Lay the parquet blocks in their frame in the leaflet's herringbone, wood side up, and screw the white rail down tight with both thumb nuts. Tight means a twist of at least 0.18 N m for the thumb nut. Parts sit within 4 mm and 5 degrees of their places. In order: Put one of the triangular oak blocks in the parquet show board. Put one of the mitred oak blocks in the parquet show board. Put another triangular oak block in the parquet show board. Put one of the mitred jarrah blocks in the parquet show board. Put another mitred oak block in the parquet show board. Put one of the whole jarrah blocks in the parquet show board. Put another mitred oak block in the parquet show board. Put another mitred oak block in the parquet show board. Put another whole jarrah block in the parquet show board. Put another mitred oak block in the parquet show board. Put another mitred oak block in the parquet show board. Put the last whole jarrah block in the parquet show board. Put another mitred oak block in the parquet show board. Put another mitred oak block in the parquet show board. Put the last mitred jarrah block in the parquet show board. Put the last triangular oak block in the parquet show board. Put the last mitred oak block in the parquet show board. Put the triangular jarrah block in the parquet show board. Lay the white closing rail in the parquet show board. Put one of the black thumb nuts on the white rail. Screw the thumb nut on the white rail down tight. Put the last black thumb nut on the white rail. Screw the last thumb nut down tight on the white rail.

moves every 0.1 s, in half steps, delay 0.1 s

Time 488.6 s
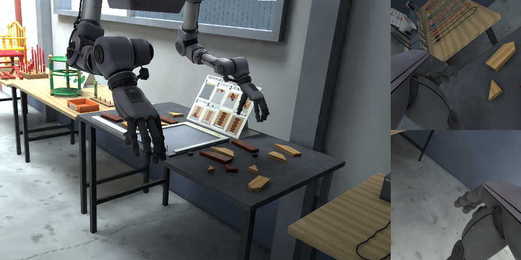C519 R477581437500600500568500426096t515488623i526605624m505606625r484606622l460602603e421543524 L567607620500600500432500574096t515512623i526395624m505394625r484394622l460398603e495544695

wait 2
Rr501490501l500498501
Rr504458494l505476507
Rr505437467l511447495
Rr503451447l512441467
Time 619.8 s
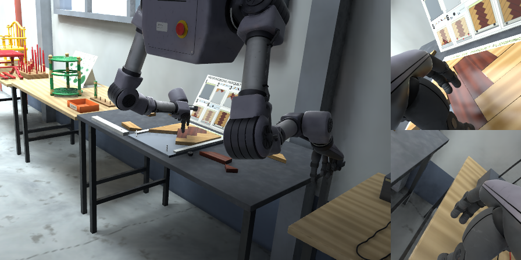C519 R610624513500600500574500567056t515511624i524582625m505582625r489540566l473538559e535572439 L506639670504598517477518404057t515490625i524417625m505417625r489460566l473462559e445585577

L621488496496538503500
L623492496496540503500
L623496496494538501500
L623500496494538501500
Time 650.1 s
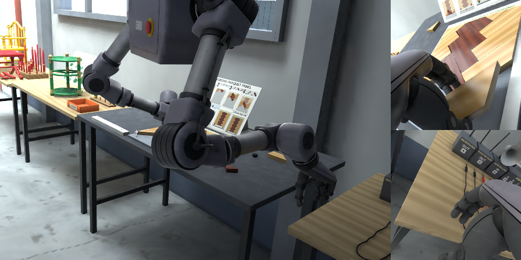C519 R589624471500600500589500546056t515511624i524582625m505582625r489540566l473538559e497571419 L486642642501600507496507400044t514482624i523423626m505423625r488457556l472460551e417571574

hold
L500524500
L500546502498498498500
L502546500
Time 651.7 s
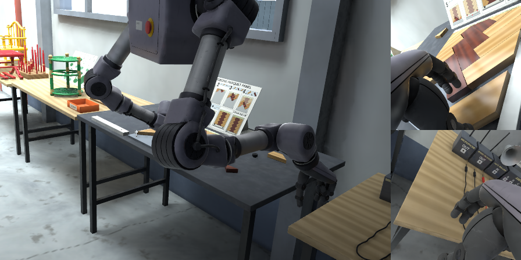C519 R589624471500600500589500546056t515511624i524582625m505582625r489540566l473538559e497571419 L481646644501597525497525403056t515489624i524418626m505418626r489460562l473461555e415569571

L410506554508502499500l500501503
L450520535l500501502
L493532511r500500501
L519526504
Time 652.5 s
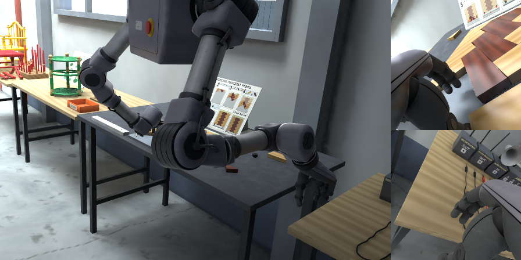C519 R589625471500600500589500546056t515511624i524582625m505582625r489540566l473538559e497571420 L471651656502595531496531405056t515489624i524418626m505418626r489460566l473462559e414567580

L522500515
L516500512
L511500507t500499501
hold
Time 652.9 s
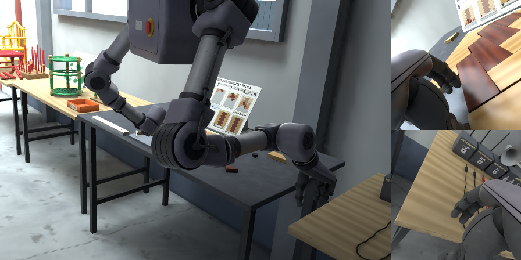C519 R589624471500600500589500546056t515511624i524582625m505582625r489540566l473538559e497571420 L475651659502595531496531405056t515489624i524418626m505418626r489460566l473462559e417570581

hold
Lt502499500
hold
L500498500
L498490500
L496480503498500500500t501501500
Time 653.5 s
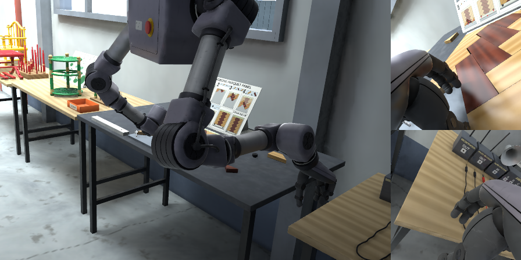C519 R589624471500600500589500546056t515511624i524582625m505582625r489540566l473538559e497571419 L475651659502595531496531405055t515488625i524418626m505418626r489460566l473462559e417569581

L495460505488500502500
L496448503480502501500t500502500i500499500m500499500
L525460489484520502500
L559484472492542503500
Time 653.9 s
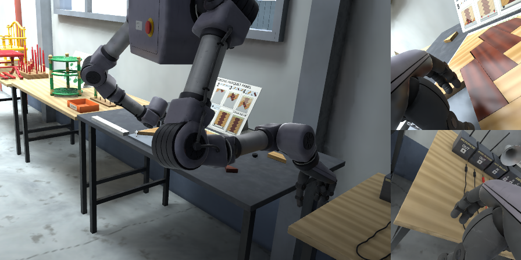C519 R589625471500600500589500546056t515511624i524582625m505582625r489540566l473538559e497571419 L475642659502598522493522403057t515489625i524418626m505417626r489460566l473462559e410562587

L593496454496566501500
L606494448496584501500
L592492452496582501500
L571494460498572500500
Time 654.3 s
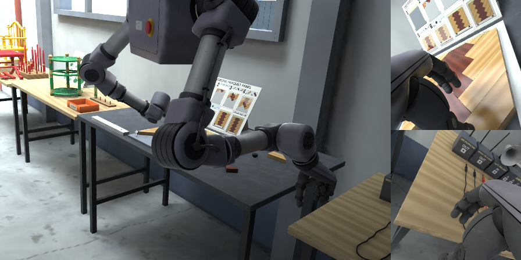C519 R589624471500600500589500546056t515511624i524582625m505582625r489540566l473538559e497572420 L494641649509598515447518417058t515489625i524417626m505417626r489460566l473462559e412563586

L562496464498566500500
L552496467498566500500
L546496468496566501500
L541496470498566502500
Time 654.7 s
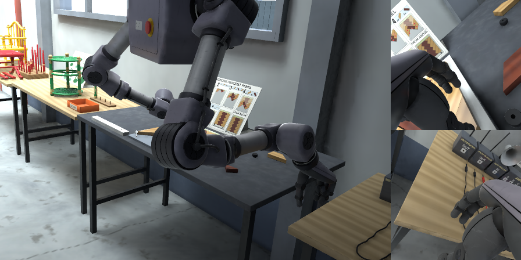C519 R589624471500600500589500546056t515511624i524582625m505582625r489540566l473538559e497572420 L507640641514599508414517452058t515489625i524417626m505417626r489460566l473462559e414564590

L534496469498570502500
L526498468499574504500
L520498469499576504500
L511498464499586504500
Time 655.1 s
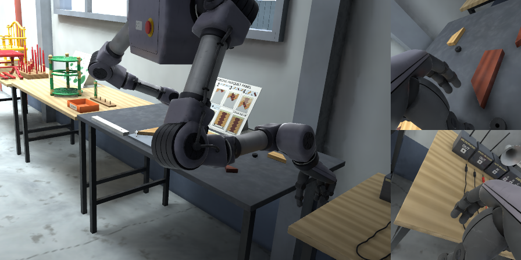C519 R589625471500600500589500546056t515511624i524582625m505582625r489540566l473538559e497572420 L513640634514599501401514502058t515489625i524417626m505417626r489460566l473462559e418560604

L499498462499598504500
L481498466499602504500
L466500468499604504500
L446504471501606504500
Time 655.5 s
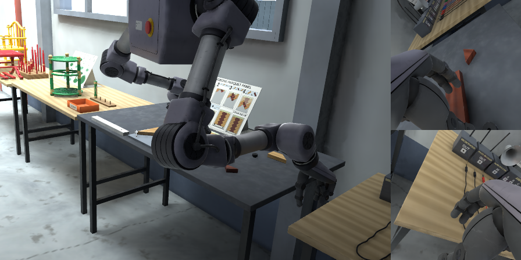C519 R589624471500600500589500546056t515511624i524582625m505582625r489540566l473538559e497572420 L512639626509599493426511566058t515489625i524417626m505417626r489460566l473462559e428562612

L432506473501602504500
L412506475503604506500
L400506479503600506500
L395506484503588504500
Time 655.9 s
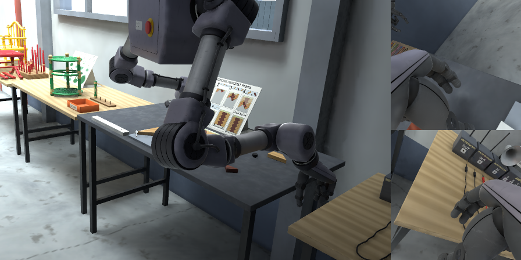C519 R589624471500600500589500546056t515511624i524582625m505582625r489540566l473538559e497572420 L496640620503600491492509599058t515489625i524417626m505417626r489460566l473462559e432567609

L397506487503578504500
L420506492503556504500
L447504497503536504500
L472502500503518504500
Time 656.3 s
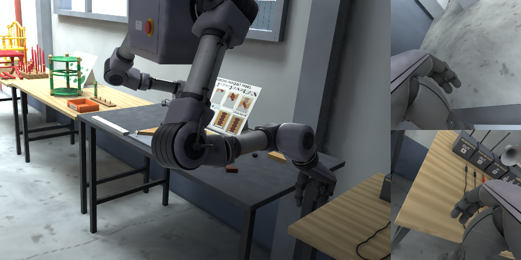C519 R589624471500600500589500546056t515511624i524582625m505582625r489540566l473538559e497571419 L478641617498600493541507591058t515489625i524417626m505417626r489460566l473462559e427567604

hold
hold
L500500502
hold
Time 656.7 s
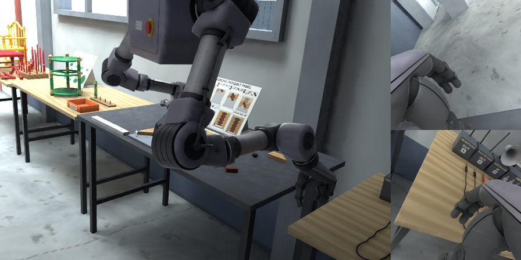C519 R589624471500600500589500546056t515511624i524582625m505582625r489540566l473538559e497571419 L475642617497600494545507589058t515489625i524417626m505417626r489460566l473462559e427567603

hold
hold
L498500502
hold
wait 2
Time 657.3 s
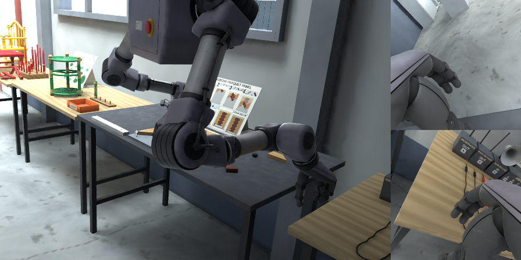C519 R589624471500600500589500546056t515511624i524582625m505582625r489540566l473538559e497571419 L475642618497600494545507589058t515489625i524417626m505417626r489460566l473462559e427567604

B501500499
B509499492
B522496478
B537493462
B549490451
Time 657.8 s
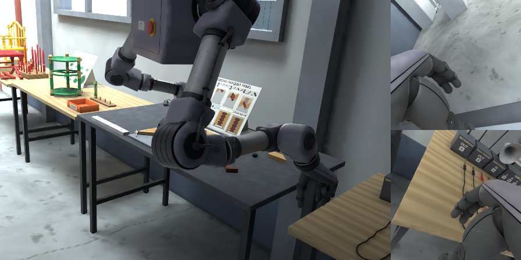C519 R592625469500600500591500542056t515511624i524582625m505582625r489540566l473538559e500571422 L485642620496600494549507587058t515489625i524417626m505417626r489460566l473462559e441567610

B554489446
B553489447
B547490453
B536493464
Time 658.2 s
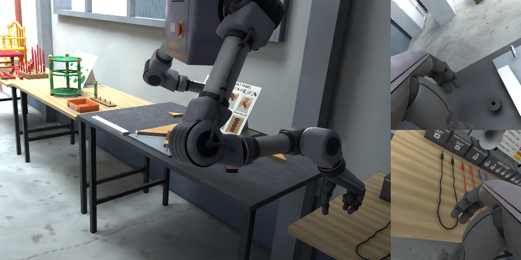C519 R608624458500600500596500527056t515511624i524582625m505582625r489540566l473538559e508571426 L525641624495600495562507578058t515489625i524417626m505417626r489460566l473462559e479567621

B521496479
hold
hold
hold
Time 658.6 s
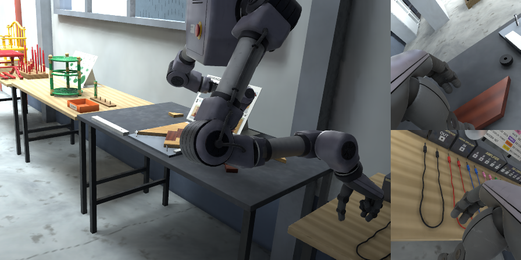C519 R612624454500600500598500522056t515511624i524582625m505582625r489540566l473538559e510571427 L539642624495600495566507575058t515490625i524417626m505417626r489460566l473462559e488567623

hold
hold
hold
hold
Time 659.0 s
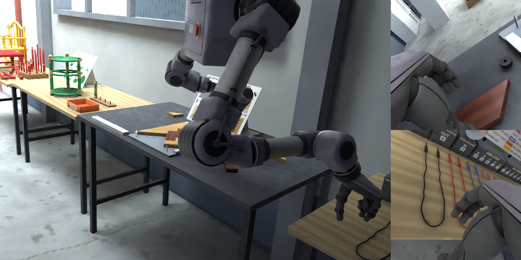C519 R612624454500600500598500522056t515511624i524582625m505582625r489540566l473538559e510571427 L538642624495600495566507575058t515490625i524417626m505417626r489460566l473462559e488567623

L500520498
L499540496
L499548494
L500544498
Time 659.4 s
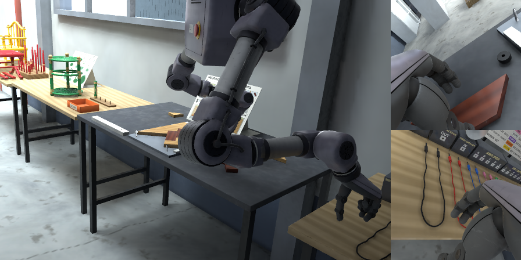C519 R612624454500600500598500522056t515511624i524582625m505582625r489540566l473538559e510572427 L538648623495600494566507575058t515490625i524417626m505417626r489460566l473462559e490572617

L500536500502502500500
L500530500t500499500i500501500m500502500
L500522500i500500499m500501500
L500514500t500495499i500502499m500503499r500500499
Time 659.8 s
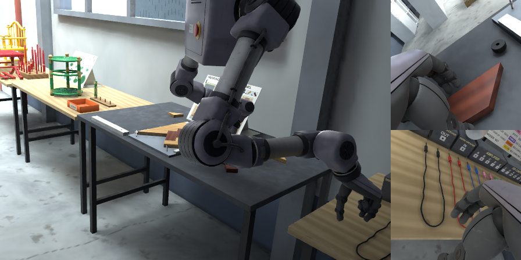C519 R612624454500600500598500522056t515511624i524582625m505582625r489540566l473538559e510572427 L538655623495600495567507574056t515489625i524418625m505418626r489460566l473462559e494576612

L500508500t500499500i500501500m500502500r500499500
Lt500497500i500504501m500505500
Lt500496500i500505500m500505500r500500501
Li500505500m500505500
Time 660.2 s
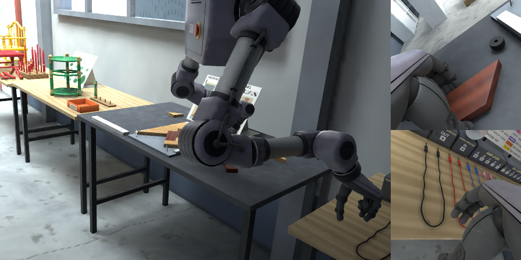C519 R612624454500600500598500522056t515511624i524582625m505582625r489540566l473538559e510571427 L538656623495600495567507574048t515485625i523422626m505422625r489460566l473462559e494577612

Lt499500500i500501500m500501500
Lt500493499i500503500m500503499r500500499
Lt501485498i500507499m500507498r500500497l500500497
L500498500t501481497i499509499m500509498
L500490500m500509498r500500497
L500478500t501481496i499510498m500511497r500500497l500500498
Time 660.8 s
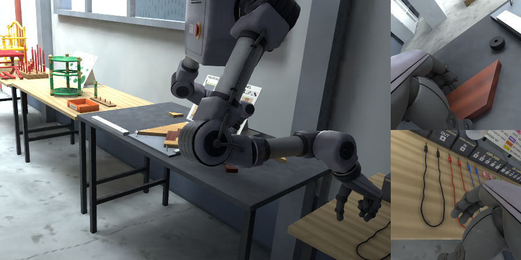C519 R612624454500600500598500522056t515511624i524582625m505582625r489540566l473538559e510571427 L538656623495600495567507574045t515483624i523424625m505424625r489460564l473462557e494576612

L500460502r500500497l500500498
L500450500500496500500r500500497l500500498
L510460497500474500500r500499497l500499498
L519478491498450500500
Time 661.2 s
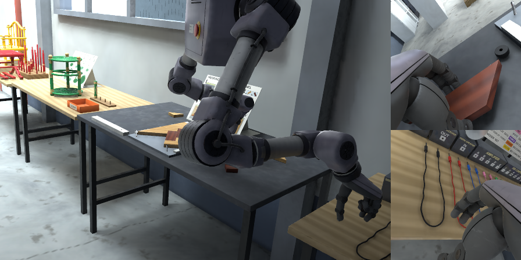C519 R612624454500600500598500522056t515511624i524582625m505582625r489540566l473538559e510571427 L538647623495600496564506576044t515484624i523424625m505424625r489460560l473462554e489570619

L531484488498424498500t502480497i499509499m500510498r500499498l500499498
L536484485500408498500
L540486483498400498500
L542488480498398498500t502480496r500499499l500499499
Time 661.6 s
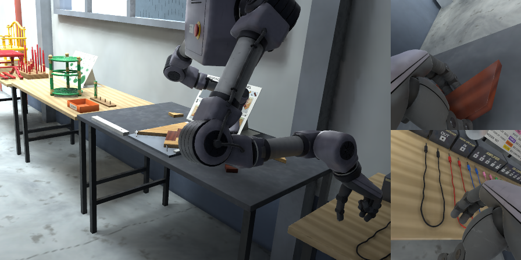C519 R612624454500600500598500522056t515511624i524582625m505582625r489540566l473538559e510571427 L545644620499600495513506599044t515483624i523424625m505424625r488459557l473461552e483557631

L540490483500396498500
L538492483500400498500
L536496483500410498500
L534496483499420496500
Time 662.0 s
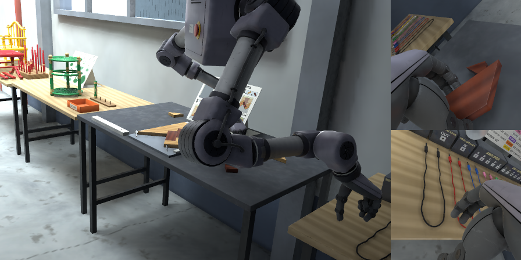C519 R612625454500600500598500522056t515511624i524582625m505582625r489540566l473538559e510571427 L554642616502600495443505582044t515483624i523424625m505424626r488458556l472460551e475548633

L527496488499440496500
L515498494499460496500
L508500499502480498500
hold
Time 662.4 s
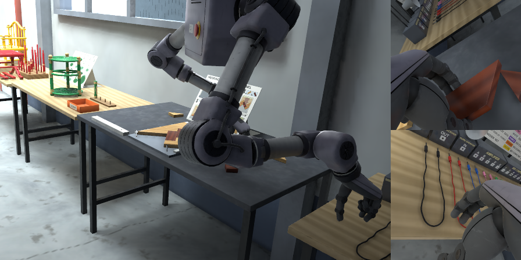C519 R612624454500600500598500522056t515511624i524582625m505582625r489540566l473538559e510571427 L558642614505600496416507554044t515483624i523424625m505424626r488458556l472460551e469551625

hold
hold
B499503504
B496511514
